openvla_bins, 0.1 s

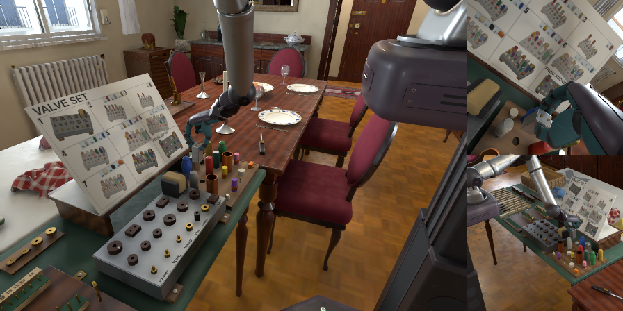R -116 -33 846, -15 83 53, -90 -33 27, 22, tips 15 29 124, 24 65 125, 6 66 125, -10 41 57, -22 41 52. Base. Camera 558, 2 -87 -49

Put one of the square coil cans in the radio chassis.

119 132 111 128 128 128 17 128 128 128 128 128 128 128 128 128 128 128 128 128 129 127 128 128 128
